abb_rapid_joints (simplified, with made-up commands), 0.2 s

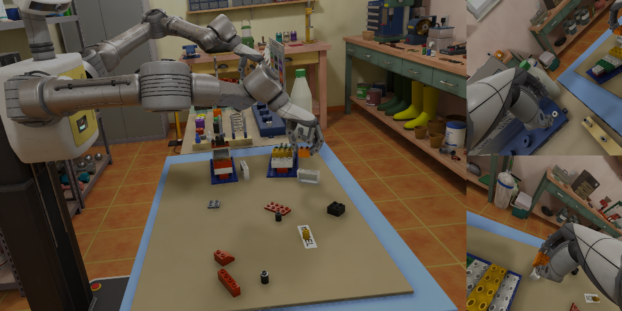R joints 87 44 -91 91 55 -70 94, 785 -141 103, 1 0 -100, 95 -31 1, 25, tips 15 30 134, 26 71 136, 6 71 135, -11 47 60. L joints 97 77 -92 115 74 -53 55, 684 272 228, 0 0 -100, -98 21 0, 44, tips 14 -21 134, 26 -81 135, 7 -81 135, -11 -44 71. Torso joints 676. Base. Camera 575 -1170 520, 0 93 -37, 99 -4 -9
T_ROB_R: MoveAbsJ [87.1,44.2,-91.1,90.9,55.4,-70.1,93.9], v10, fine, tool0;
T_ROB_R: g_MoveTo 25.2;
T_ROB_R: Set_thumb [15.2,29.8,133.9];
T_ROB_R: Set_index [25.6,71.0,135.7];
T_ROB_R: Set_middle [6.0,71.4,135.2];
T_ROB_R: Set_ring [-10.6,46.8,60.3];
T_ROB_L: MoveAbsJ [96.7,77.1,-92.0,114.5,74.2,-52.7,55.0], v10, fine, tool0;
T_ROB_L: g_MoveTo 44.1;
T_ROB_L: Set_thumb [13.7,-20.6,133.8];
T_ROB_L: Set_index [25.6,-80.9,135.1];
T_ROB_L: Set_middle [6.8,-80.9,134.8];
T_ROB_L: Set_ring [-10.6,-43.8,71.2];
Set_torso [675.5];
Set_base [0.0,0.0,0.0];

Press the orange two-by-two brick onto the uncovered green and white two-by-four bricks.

T_ROB_R: MoveAbsJ [88.8,40.2,-90.9,91.1,56.6,-71.6,95.0], v300, fine, tool0;
T_ROB_R: g_MoveTo 10.4;
T_ROB_R: Set_thumb [19.2,65.9,118.8];
T_ROB_R: Set_index [22.8,50.8,128.7];
T_ROB_R: Set_middle [5.5,52.7,127.0];
T_ROB_R: Set_ring [-10.6,46.9,60.3];
T_ROB_L: MoveAbsJ [96.5,77.1,-92.1,114.6,74.0,-52.6,55.1], v10, fine, tool0;
T_ROB_L: g_MoveTo 43.9;
T_ROB_L: Set_thumb [13.4,-20.0,133.8];
T_ROB_L: Set_index [25.8,-81.5,135.2];
T_ROB_L: Set_ring [-10.7,-44.1,70.5];
Set_torso [676.8];
Set_base [-0.1,-0.1,0.0];
